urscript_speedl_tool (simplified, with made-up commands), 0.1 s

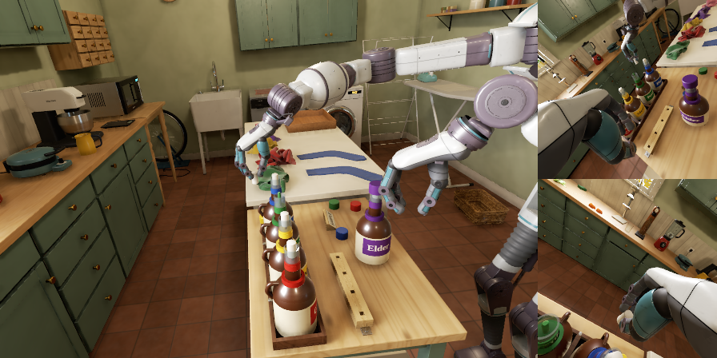R -80 413 947, 0 100 0, -100 0 -6, 11, tips 22 41 153, 34 71 154, 9 75 154. L 273 348 570, 0 100 0, 89 0 -45, 23, tips 21 -36 153, 34 -79 154, 9 -80 154. Camera 664, -3 42 91, 100 8 0

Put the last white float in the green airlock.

right: speedl(in_tool([0.181, -0.086, -0.100, 0.00, 0.00, 0.00]), a=5)
right: rq_move(255)
right: set_thumb([0.000, 0.000, 0.000])
right: set_index([0.000, 0.000, 0.000])
right: set_middle([0.000, 0.000, 0.000])
left: speedl(in_tool([-0.001, -0.001, 0.000, 0.00, 0.00, 0.00]), a=5)
left: rq_move(206)
left: set_thumb([0.000, 0.000, 0.000])
left: set_index([0.000, 0.000, 0.000])
left: set_middle([0.000, 0.000, 0.000])
